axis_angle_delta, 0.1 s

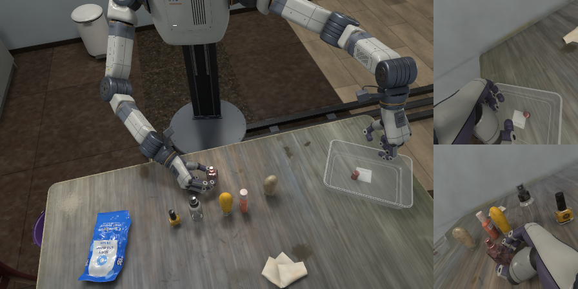R 654 67 38, -5 91 -42, 100 6 0, 22, tips 14 25 124, 23 62 125, 5 62 126, -10 43 56, -22 42 51. L 646 538 166, -12 -15 -98, -91 -38 17, 22, tips 16 -21 107, 17 -73 108, 6 -43 74, -10 -40 66, -22 -39 59. Base. Camera 1157 131 888, -60 -5 -80, 0 100 -6

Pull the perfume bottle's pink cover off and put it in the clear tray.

right position: 0.0 0.0 0.0; gripper: 5.4; thumb: 0.1 -1.4 -0.1; index: 0.0 1.7 0.0; middle: 0.1 1.9 -0.1; ring: 0.0 -0.3 0.5; little: 0.0 -0.1 0.3
left position: 0.0 0.0 0.0; gripper: 2.2; thumb: 0.0 0.0 0.0; index: -0.1 0.0 0.0; middle: 0.0 0.0 -0.1; little: 0.0 0.0 0.0
base: 0.0 0.0 0.0
